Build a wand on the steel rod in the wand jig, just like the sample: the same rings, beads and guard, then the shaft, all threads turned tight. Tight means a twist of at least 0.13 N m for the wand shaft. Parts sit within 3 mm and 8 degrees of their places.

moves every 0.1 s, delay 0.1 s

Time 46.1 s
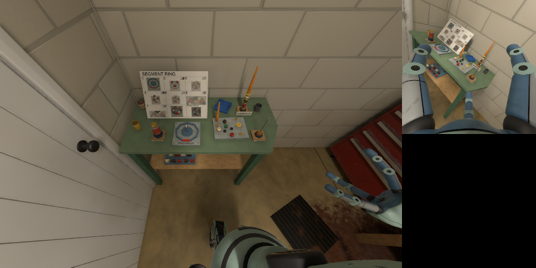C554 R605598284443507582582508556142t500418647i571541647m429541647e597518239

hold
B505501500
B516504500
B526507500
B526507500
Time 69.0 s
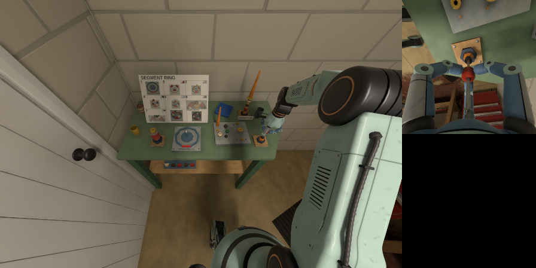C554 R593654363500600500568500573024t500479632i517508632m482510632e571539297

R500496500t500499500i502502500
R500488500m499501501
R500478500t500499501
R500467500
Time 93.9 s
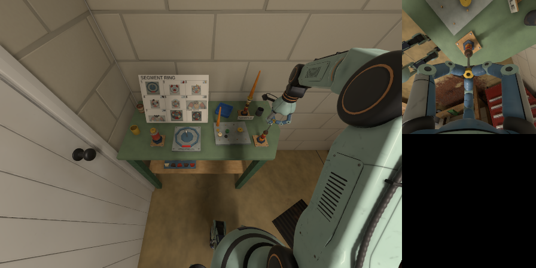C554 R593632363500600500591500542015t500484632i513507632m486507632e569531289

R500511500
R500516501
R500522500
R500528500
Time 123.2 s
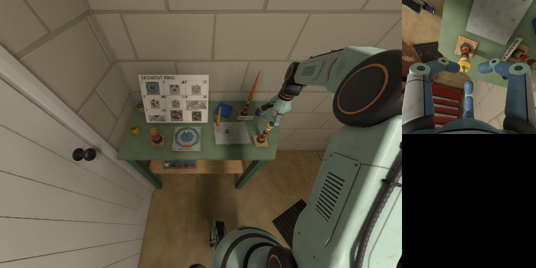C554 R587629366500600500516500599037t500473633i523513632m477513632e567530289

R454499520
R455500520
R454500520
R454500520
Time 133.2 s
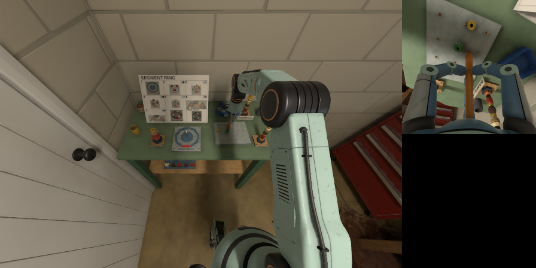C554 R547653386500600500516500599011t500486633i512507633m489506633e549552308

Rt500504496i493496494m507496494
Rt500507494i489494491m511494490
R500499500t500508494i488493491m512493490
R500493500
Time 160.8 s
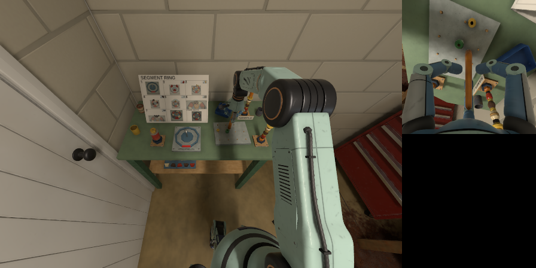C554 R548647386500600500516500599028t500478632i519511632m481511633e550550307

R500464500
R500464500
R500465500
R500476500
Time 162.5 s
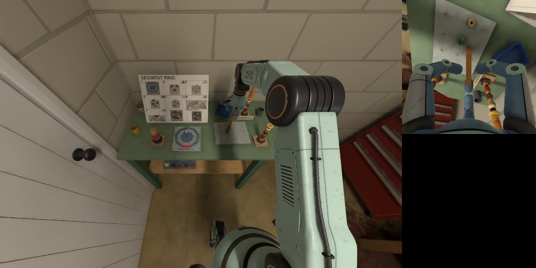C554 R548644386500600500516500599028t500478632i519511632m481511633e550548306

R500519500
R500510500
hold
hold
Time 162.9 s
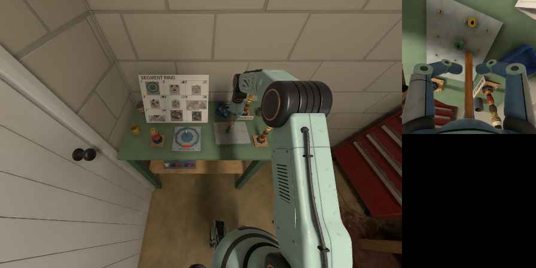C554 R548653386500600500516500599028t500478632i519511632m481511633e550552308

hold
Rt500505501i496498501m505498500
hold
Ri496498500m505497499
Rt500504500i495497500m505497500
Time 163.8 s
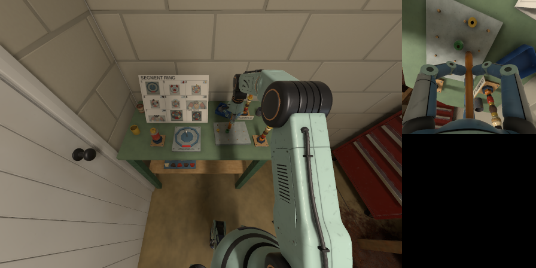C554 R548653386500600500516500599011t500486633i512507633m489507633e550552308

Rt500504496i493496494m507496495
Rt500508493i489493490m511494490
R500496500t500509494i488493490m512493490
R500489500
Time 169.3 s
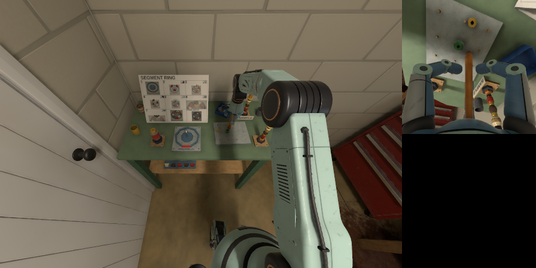C554 R548653386500600500516500599027t500479632i519511632m481511632e550552308

Rt500504500i496497500m504497500
Ri496497500
Rt500503500i496497500m504497500
Rt500504500i496498500m504498500
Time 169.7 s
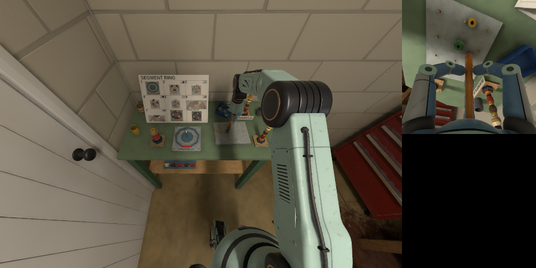C554 R548653386500600500516500599015t500484632i514508632m486508632e550552308

Ri496498500m504498500
Rt500499500i499500500m501500500
Rt500502498i495497496m504497497
Rt500506495i490494492m509495493
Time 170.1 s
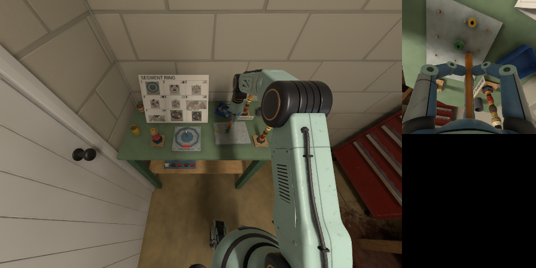C554 R548653386500600500516500599011t500486633i511507633m488507633e550552308

Rt500509494i488493490m512493491
R500496500
R500489500
R500482500
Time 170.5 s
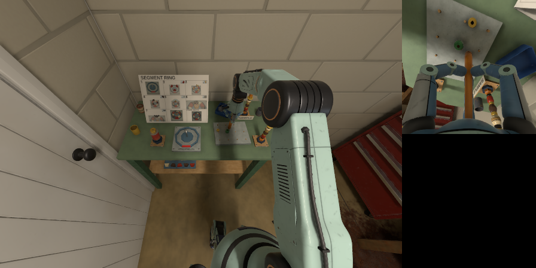C554 R548652386500600500516500599009t500487632i510506632m489506632e550551308

R500476500
R500483500
R500502501
R500516501
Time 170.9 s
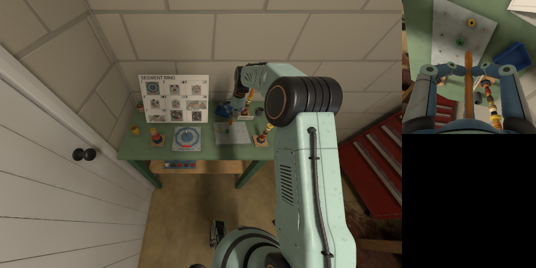C554 R548644387500600500516500599009t500487632i510506632m489506632e550548306

R500520501
R500517500
R501512499
R501507500
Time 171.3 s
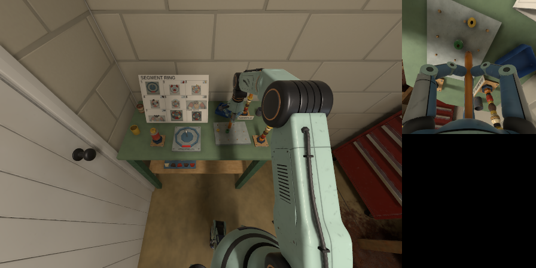C554 R548652387500600500516500599009t500487632i510506632m489506632e550551308

R500503500
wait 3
Rt500504498i494496496m506497496
Rt500500501i499500500m501500500
Rt500498500i502501500m498501500
Rt500496500i504502500m496502500
Rt500492500i508505500m492504500
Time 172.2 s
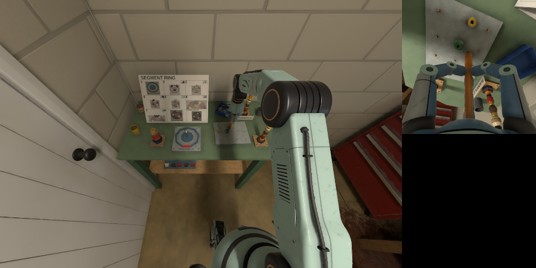C554 R548653387500600500516500599011t500486632i511507632m489506632e550552308

Rt500491500i508505500m493504500
Rt500495500i505503500
Rt500499500
R500497500
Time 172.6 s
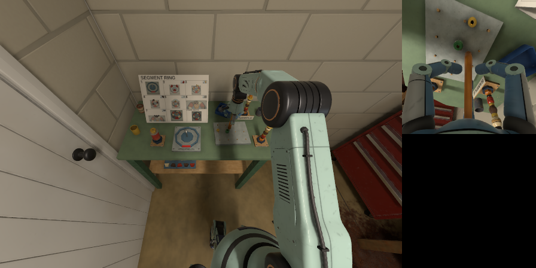C554 R548653387500600500516500599028t500477632i519511632m482510632e550552308

R500491500
R500481500
R500472500
R500466500
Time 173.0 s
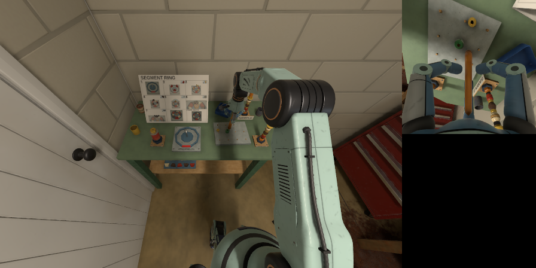C554 R548649386500600500516500599028t500478632i519511632m481511632e550550307

R499464500
R499464500
R500466500
R500476499
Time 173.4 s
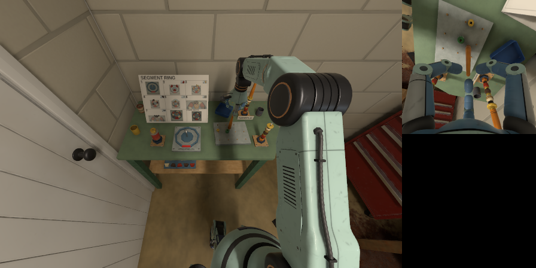C554 R548633387500600500516500599028t500478632i519511632m481511632e550544303

R500493500
R500503500
R500504500
hold
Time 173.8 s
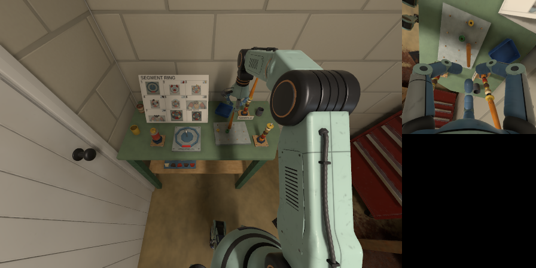C554 R548628386500600500516500599028t500478632i519511632m481511632e550543302

hold
hold
R501507500
R501516500
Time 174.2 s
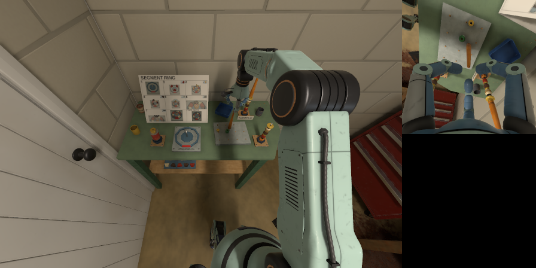C554 R548629386500600500516500599028t500478632i519511632m481511632e550543302

R501526501
R500533501
R500539500
R500536500
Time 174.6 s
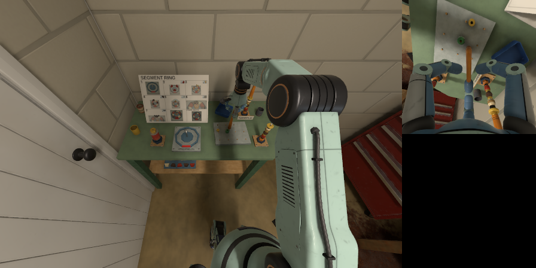C554 R548641386500600500516500599028t500478632i519511632m481511632e550546305

R500529500
R500520500
R500510500
hold
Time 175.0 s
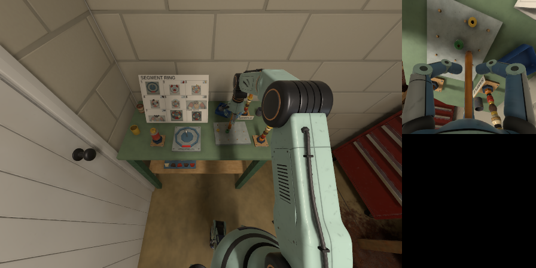C554 R548653386500600500516500599028t500478632i519511632m481511632e550551308

hold
hold
Rt500506500i496498500m504498500
hold
hold
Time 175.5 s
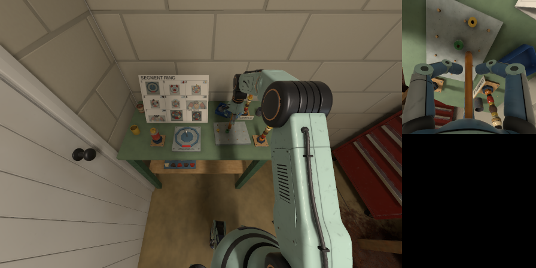C554 R548653386500600500516500599024t500481632i518510632m482510632e550552308

Rt500504500i496498500m504498500
Ri496498500m504498500
Rt500503500i496498500
Rt500504500i496497500m504498500
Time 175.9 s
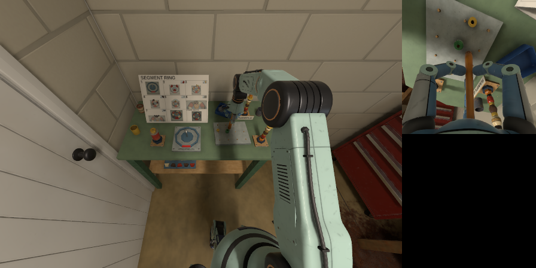C554 R548653386500600500516500599014t500486632i513508632m487508632e550552308

Rt500504500i496497500m504498500
Rt500499500i500499500m501500500
Rt500502497i495497496m504497496
Rt500506495i491494492m509495493
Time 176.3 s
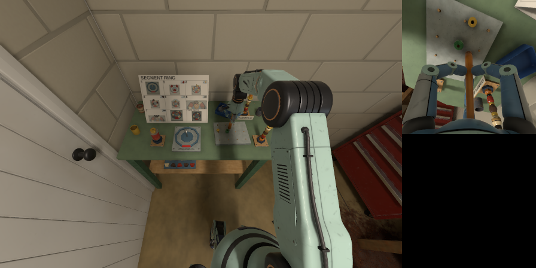C554 R548653386500600500516500599011t500486633i512507633m488507632e550552308

Rt500509493i488493490m511493491
R500496500t500508495i489494492
R500489500
R500482500
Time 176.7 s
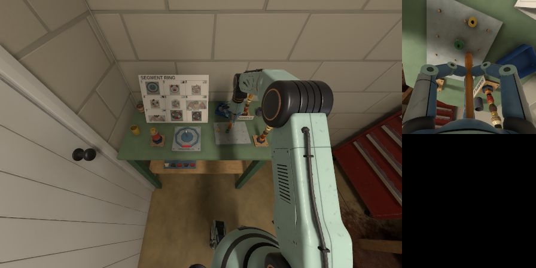C554 R548652386500600500516500599009t500487632i511506632m489506631e550551308

R500476500t500507496i491495494m509495494
R500483500t500505497i493496495m507496496
R500503500
R500516500m507496495
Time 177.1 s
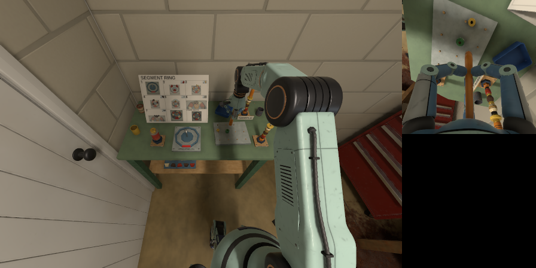C554 R548644387500600500516500599009t500487632i511506632m489506632e550548306

R500520501
R500517500
R501512500
R501507500
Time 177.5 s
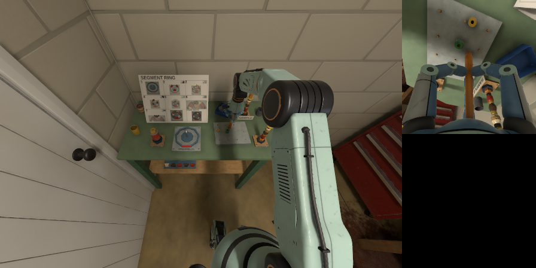C554 R548652386500600500516500599009t500487632i511506632m489506632e550551308

R500503500
Rt500506497i492495495
Rt500507496i491495493m509495494
Rt500508495i490494492m510494493
Rt500504498i495497497m505497497
Rt500499500i499500500m501500500
Rt500498500i502501500m498501500
Rt500496500i504502500m496502500
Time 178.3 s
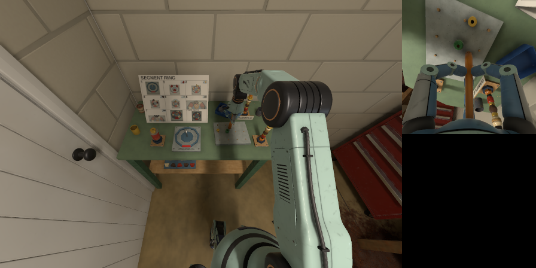C554 R548653387500600500516500599010t500486632i511507632m489506632e550552308

Rt500492501i508504500m493504500
Rt500492501m493504501
Rt500495501m495503501
hold
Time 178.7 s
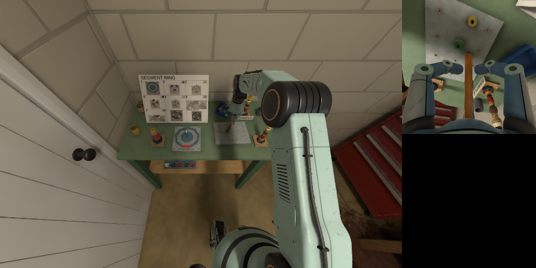C554 R548653386500600500516500599026t500479633i518510632m482510632e550552308

hold
hold
R500496500
R500490500
R500482500
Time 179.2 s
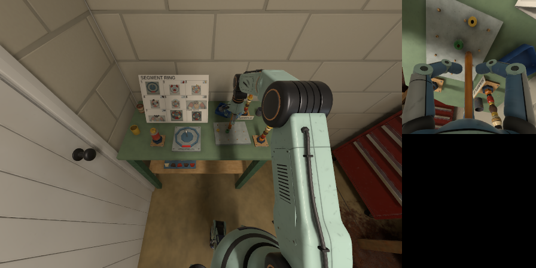C554 R548651386500600500516500599028t500478633i519511632m481511632e550551308

R500473500
R500466500
R499464500
R499464500
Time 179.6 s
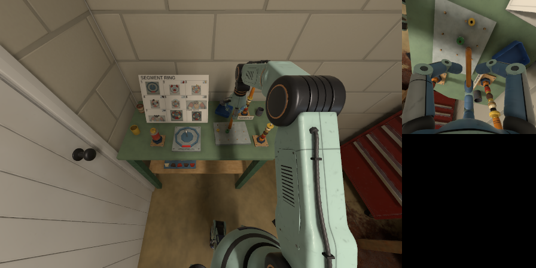C554 R548640387500600500516500599028t500478633i519511632m481511632e550547305

R500465500
R500477499
R500492500
R500503500
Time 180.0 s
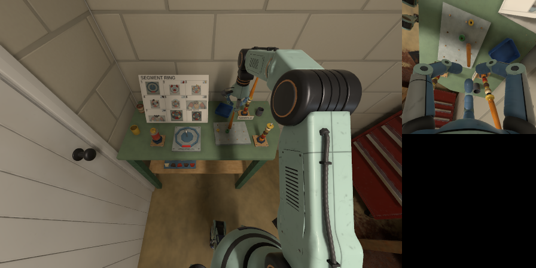C554 R548627386500600500516500599028t500478633i519511632m481511632e550542302

hold
hold
hold
R501508500
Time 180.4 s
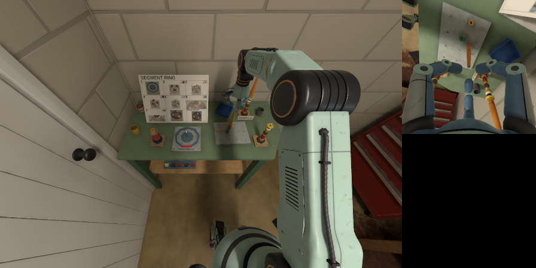C554 R548628386500600500516500599028t500478633i519511632m481511632e550543302

R501517501
R501526501
R501533500500500499500
R500538500
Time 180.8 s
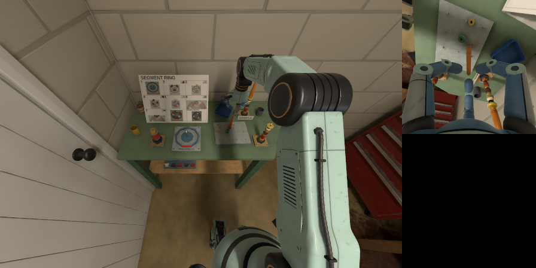C554 R549637386500600500516500599028t500478633i519511632m481511632e550545304

R500537500
R500529500
R500520500
R500509500
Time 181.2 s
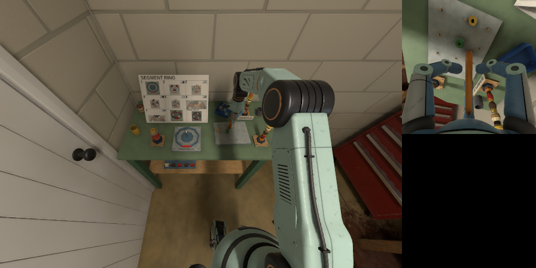C554 R549652386501600500516500599028t500478633i519511632m481511632e550552308

hold
hold
R500500500
Rt500506499i496498500m504498500
hold
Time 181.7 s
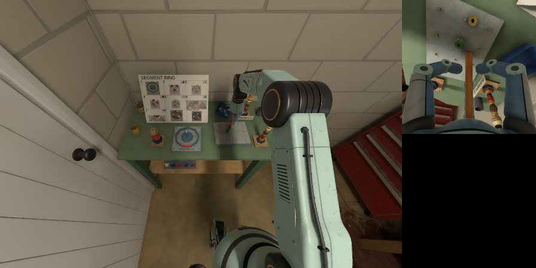C554 R549653386501600500516500599028t500478633i519511632m481511632e550552308

Rm504498500
Rt500504500i496498500m504498500
Ri496498500m504498500
Rt500503500m504498500
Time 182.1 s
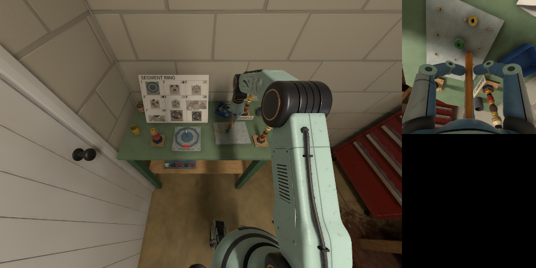C554 R549653386501600500516500599016t500485632i515508632m485508632e550552308

Rt500504500i496498500m504498500
Rt500504500i496498500m504498500
Rt500499500i499500500m501499500
Rt500502497i495497496m505497496
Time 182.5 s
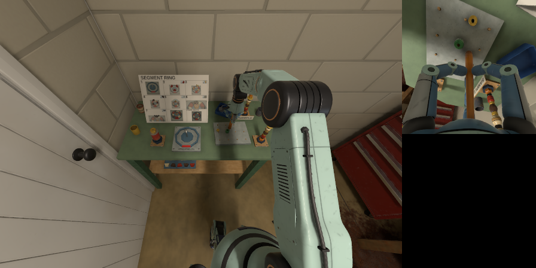C554 R549653386501600500516500599010t500488633i512507633m489507633e550552308

Rt500506495i491494492m510494492
Rt500509493i488493490m512493490
R500499500t500508495i489494492
R500493500m511494492
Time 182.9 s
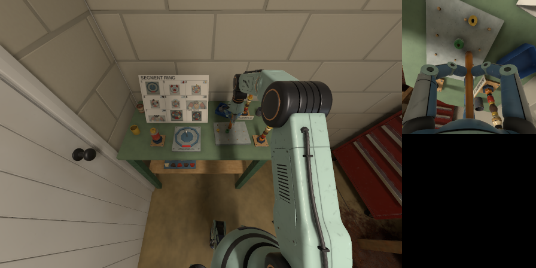C554 R549653386501600500516500599009t500487632i511506632m490506632e550552308

R500485500
R500478500
R499477500
R499492500
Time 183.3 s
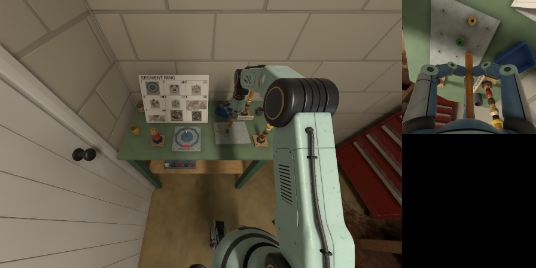C554 R549646386501600500516500599009t500487632i511507632m490506632e550549307

R499510500
R500519500
R500519500
R500515500
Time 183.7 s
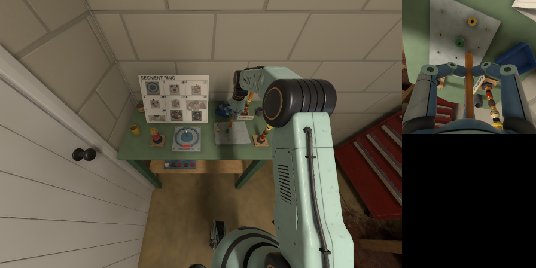C554 R548650386501600500516500599009t500487632i511507632m490506632e550550307

R500510500
hold
R500501500
hold
hold
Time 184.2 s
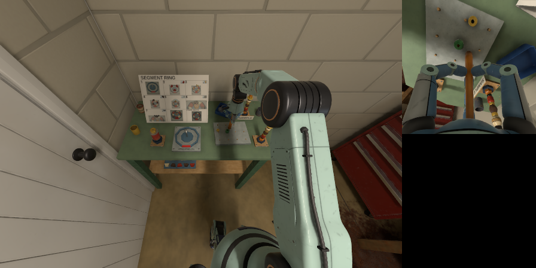C554 R548653386501600500516500599009t500487632i511506632m490506632e550552308

Rt500504497i494496496m506497496
Rt500500499i499500500m501500500
Rt500498500i502501500m498501500
Rt500496500i504502500m496502500
Rt500492501i507504500m492505500
Rt500492500i507504500m492505500
Rt500495501i504503501m495503501
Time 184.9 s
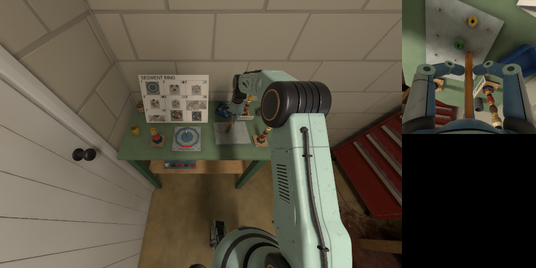C554 R548653386501600500516500599024t500480632i517510632m483510632e550552308

hold
R500497500
R500491500
R500481500
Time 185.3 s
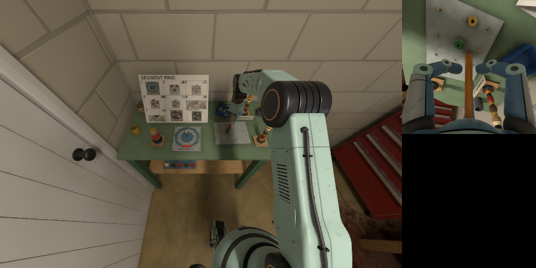C554 R548652386501600500516500599028t500478633i519511633m481511633e550552308

R500472500
R500466500
R500465500
R500464500
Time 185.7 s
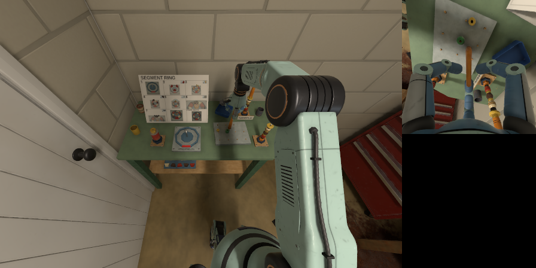C554 R548640387501600500516500599028t500478633i519511633m481511633e550547305

R499465500
R499476499
R500493500
R500503500
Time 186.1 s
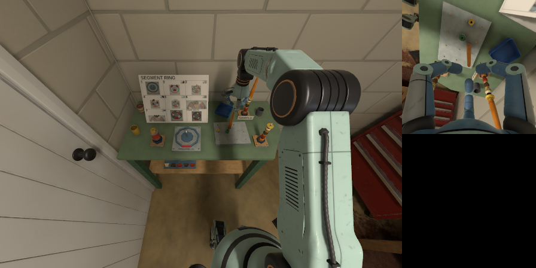C554 R548627386501600500516500599028t500478633i519511633m481511633e550542302

R500503500500500501500
R500501500
hold
hold
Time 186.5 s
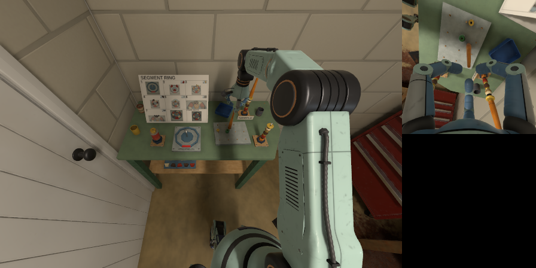C554 R548628386500600500516500599028t500478633i519511633m481511633e550543302

R500507500
R501516500
R501526501
R500534501
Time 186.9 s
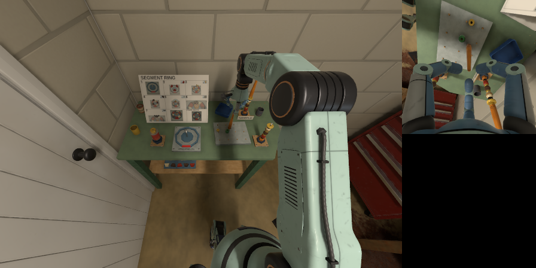C554 R548633386500600500516500599028t500478633i519511633m481511633e550544303

R500537500
R500537500
R500530500
R500520500
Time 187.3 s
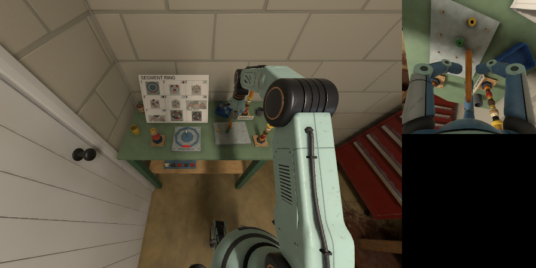C554 R548649386500600500516500599028t500478633i519511633m481511633e550549307

R501509500
hold
R500500500
hold
Rt500506500i496497500m505497500
hold
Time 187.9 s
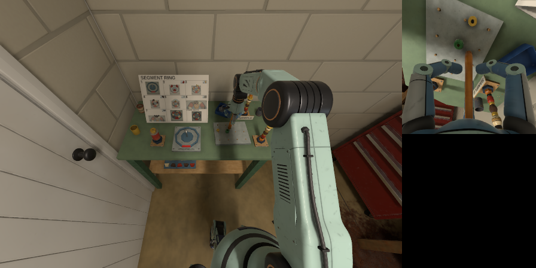C554 R549653386500600500516500599028t500478633i519511633m481511633e550552308

Ri496497500
Rt500504500i495497500m505497500
Rt500504500m505497500
Rt500504500i495498500
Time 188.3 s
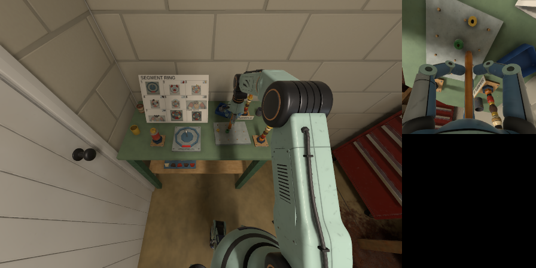C554 R549653386500600500516500599015t500485633i514508633m487508633e550552308

Rt500504500i495497500m505497500
Rt500501498i497498497m503498497
Rt500504496i493495494m508495494
Rt500508493i488493489m512493489
